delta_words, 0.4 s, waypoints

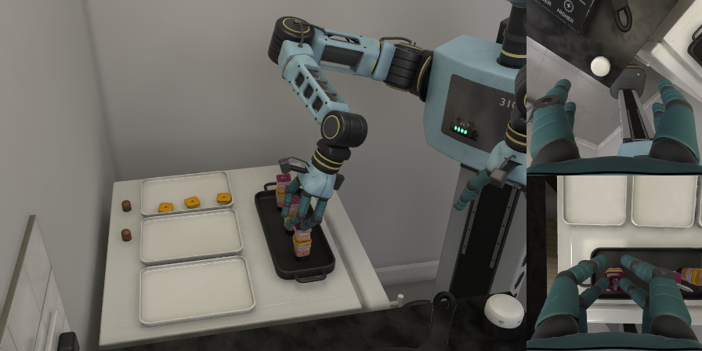R 60 717 903, -40 91 -8, -20 -1 98, 17, tips 19 -17 131, 19 16 131, -19 14 130, -19 -15 132. L 381 553 700, 0 100 0, -71 0 70, 112, tips 19 66 131, 19 -66 131, -19 -66 131, -19 66 131. Base. Camera 837, -1 56 83, 100 1 0

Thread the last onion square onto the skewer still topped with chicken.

R left 11 up 31 away 7 cw 4 open 29t500486500i500515500m500520501r500482499 L left 2 B500500500
